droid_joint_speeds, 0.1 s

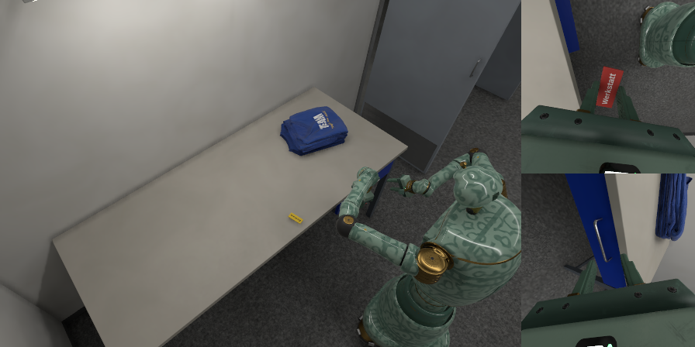R joints 65 61 -97 131 23 -85 31, 468 -249 835, 77 -4 -63, 63 -3 77, 44. L joints 94 17 -90 92 120 -108 0, 488 36 923, -1 0 -100, -95 33 0, 31. Torso joints 286. Base. Camera 74 1013 2342, 48 -41 -77, -67 -74 -3

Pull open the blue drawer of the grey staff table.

[-0.44, -0.33, -0.18, -0.81, -1.25, 0.31, 0.61, 0.62, 0.00, 0.00, 0.00, -0.01, 0.00, 0.00, -0.01, 0.75, -0.001, 0.000, 0.000, 0.00]
